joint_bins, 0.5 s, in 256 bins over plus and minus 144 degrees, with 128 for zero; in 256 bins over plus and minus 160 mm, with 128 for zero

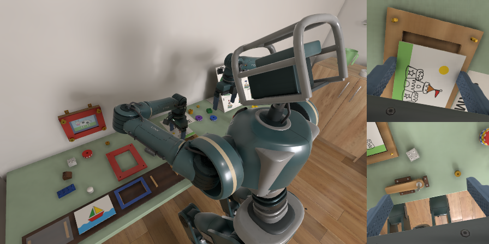R joints 107 43 -79 124 -66 102 -96, 325 -137 238, 0 0 -100, 0 -100 0, 110. L joints 98 25 -107 102 -86 76 -12, 429 65 53, 0 1 -100, 100 3 0, 90. Torso joints 268. Base. Camera -154 478 726, 61 -47 -64, -58 -81 5

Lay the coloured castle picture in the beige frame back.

128 128 128 128 128 128 128 255 127 129 127 129 127 127 128 202 128 128 128 128
